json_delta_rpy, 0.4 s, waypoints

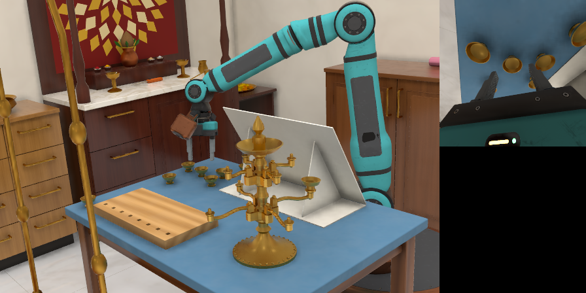R 570 -249 67, 10 18 -98, -87 50 0, 66. Base. Camera 1002 1486 642, -27 -92 -29, -95 30 -7

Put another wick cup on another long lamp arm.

{"arm": {"position": {"x": 3.2, "y": 6.1, "z": -34.8}}, "base": {"forward": -0.1, "left": 0.0, "turn_left": 0.0}}
